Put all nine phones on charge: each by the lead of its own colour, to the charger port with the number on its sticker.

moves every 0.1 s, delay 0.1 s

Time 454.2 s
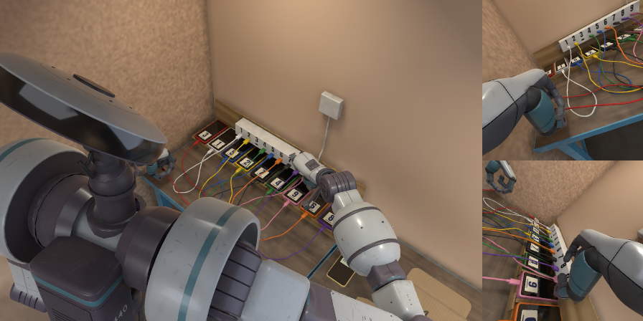C547 R549757475505589546453461579018t524531634i525585635m509554593e587722320 L426784500521598504440516421000t522451634i528436636m509445579e353767380

L497520500499499502500t505486492i503514490
L500519500t504490495i502510493m500499499
L500517500t504492496i502508494
L500510499
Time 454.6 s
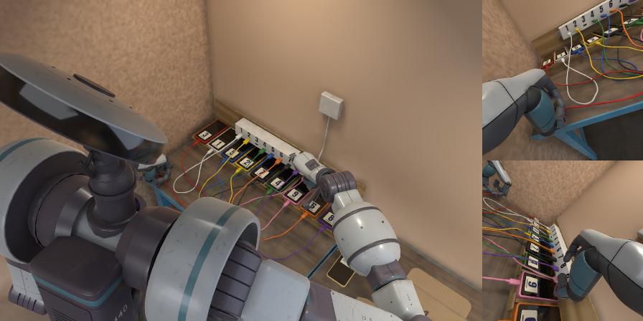C547 R549757475505589546453461579018t524531634i525585635m509554593e587722320 L423793500517598502442512419000t522451634i528436636m509444579e352767378

hold
Lt503491496i501510494m500500501
L501501500t503489495i501511493
Lt503489494
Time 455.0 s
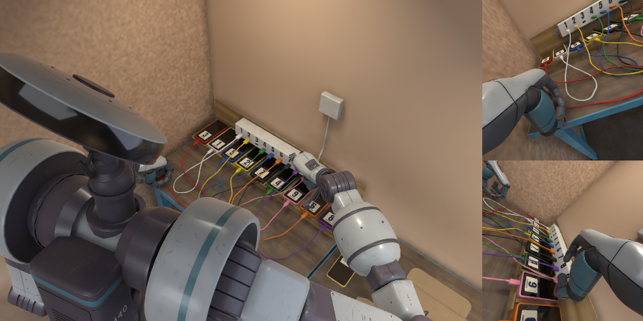C547 R549757475505589546453461579018t524531634i525585635m509554593e587722320 L423795500517598503442512419000t522451633i529435636m509444578e352767377

L501502500t503494496i501506495m500501503
L500503501t503504499i500494498m500502509
Lt502511501i498486499m500501508
Lt502513502i498485500m500501510
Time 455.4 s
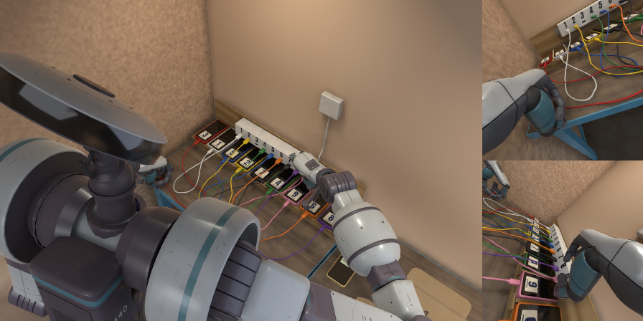C547 R549757475505589546453461579018t524531634i525585635m509554593e587722320 L423795500517598503442512419000t522451632i528434635m509445583e353767377

Lt501510501i499491501m500500507
L500500499t501507500
L500496499t501505500
L500492499500501500500t500504501
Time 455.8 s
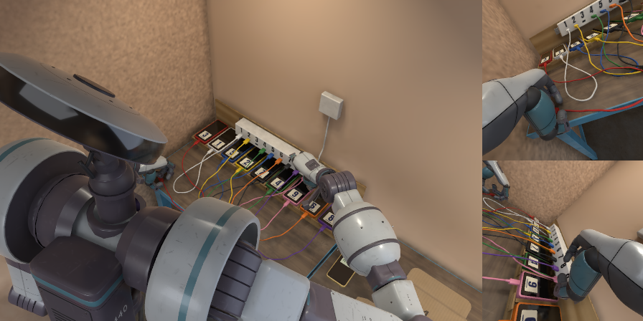C547 R549757475505589546453461579018t524531634i525585635m509554593e587722321 L423796500517598503442512420009t524462633i526420635m509446593e353767377

L498489499500503502500t499500501
L494489497501505504500t499498500
L491490495502508506500t500497500
L489491493502511507500e479490509
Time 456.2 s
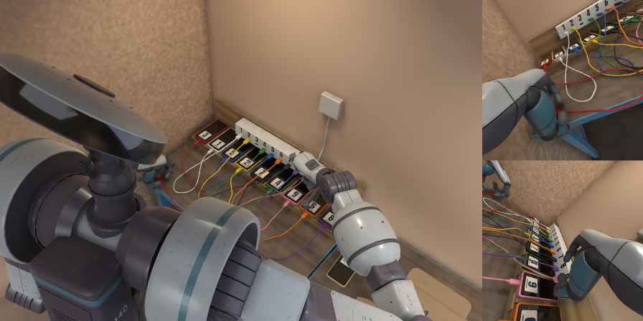C547 R549757475505588546453461579018t524531634i525585635m509554593e587722320 L422792499514599503438511422011t524465634i526420635m509446593e349766379

L489492494501510507500t500499500
L492494495500507505500
L496498497500504503500
hold
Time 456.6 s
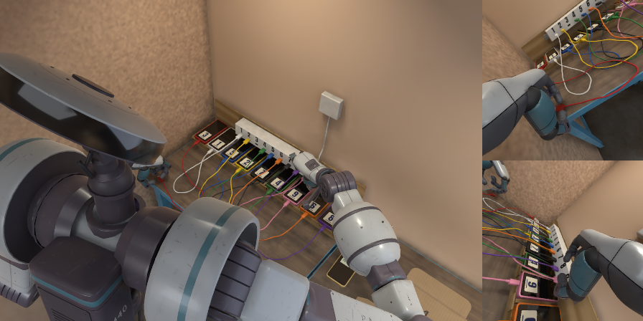C547 R549757475505589546453461579018t524531634i525585635m509554593e587722320 L417788496505600504428506431009t524463633i526420635m509446593e342762382

hold
hold
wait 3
L505506505500501500500
L510512509
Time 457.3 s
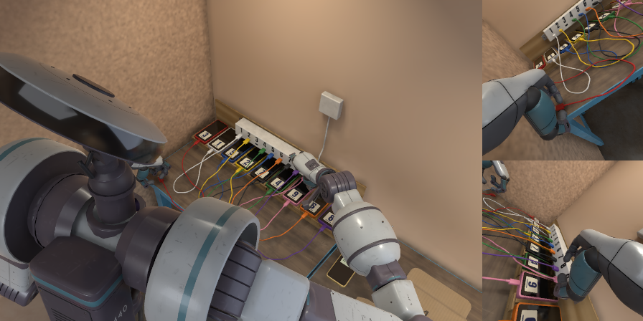C547 R549757475505589546453461579018t524531634i525585635m509554593e587722320 L417788496505600504427506432009t524463633i526420635m509446593e341761383

L511515510500501500500
L508515507500501500500
L505512504
L502510501
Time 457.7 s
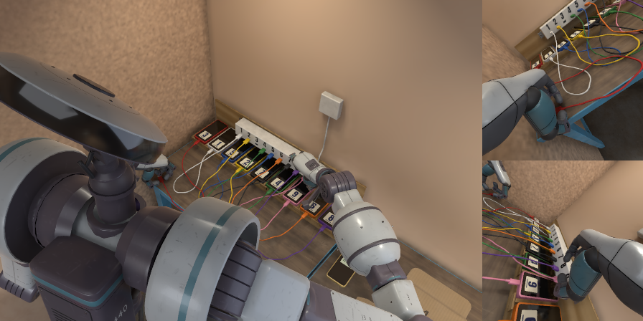C547 R549757475505589546453462579018t524531634i525585635m509554593e587722320 L421794500505600503426506433009t524463633i526420635m509446593e344762386

hold
hold
hold
Li499501500
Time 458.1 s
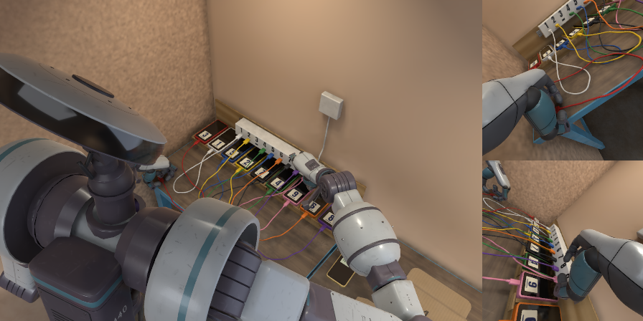C547 R549757475505589546453461579018t524531634i525585635m509554593e587722320 L421796500505600503426506433009t524462633i526420635m509446593e344763386

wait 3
Lt500498501i500503500
L499503500t500496500i500505500
hold
Li500505500
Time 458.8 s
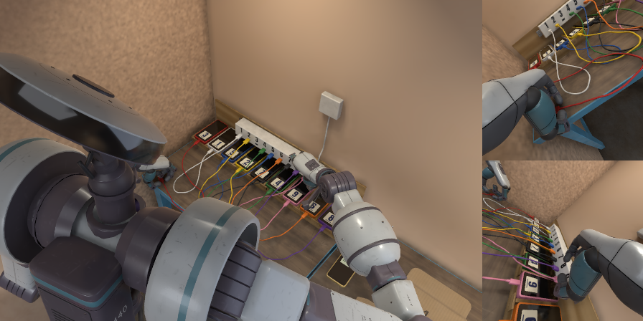C547 R549757475505589546453461579018t524531634i525585635m509554593e587722320 L421796500505600503426506433006t524461633i526424635m509446593e344763386

Lt500498501i500504501
Lt500498501i500504501
Lt500497501i500504501
Lt500496500i500505500
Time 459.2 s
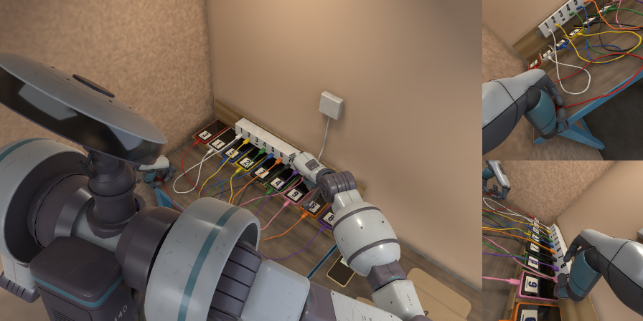C547 R549757475505589546453461579018t524531634i525585635m509554593e587722320 L421796500505600504426506433000t524458633i527429635m509446593e344763386

Lt500496500i500505500
Lt500496500
Lt500500501
Lt501497499i501503499m500500499
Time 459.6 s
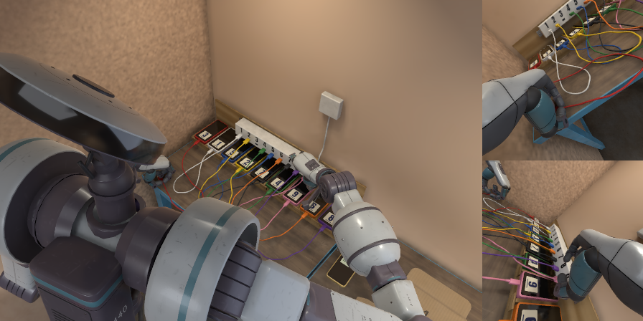C547 R549757475505589546453461579018t524531634i525585635m509554593e587722320 L421796500505600503426506433000t524454633i528434635m509446593e344763386

Lm500500497
Lm500500496
Li500503499
hold
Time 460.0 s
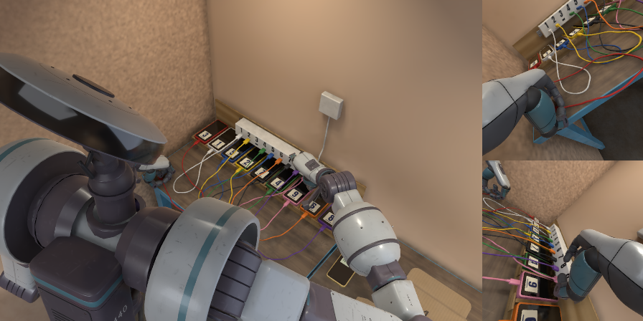C547 R549757475505589546453461579018t524531634i525585635m509554593e587722320 L421796500505600503426506433000t524454633i528434635m509445590e344763386

hold
hold
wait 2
L500500499
L500497499
